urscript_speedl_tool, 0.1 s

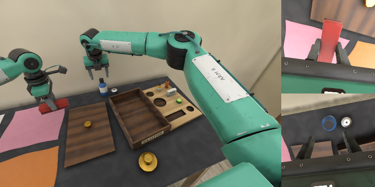R -222 376 588, -9 98 19, 94 2 35, 69. L -384 402 398, 1 100 1, 43 1 -90, 35. Base. Head -20 40. Camera 528, 0 65 76, 100 0 0

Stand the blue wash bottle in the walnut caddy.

speedl(in_tool([0.002, 0.003, 0.036, 0.00, 0.00, 0.00]), a=5) # right
rq_move(94) # right
speedl(in_tool([0.000, 0.000, 0.000, 0.00, 0.00, 0.00]), a=5) # left
rq_move(184) # left
set_base([0.000, 0.000, 0.00])
set_head([0.00, 0.00])
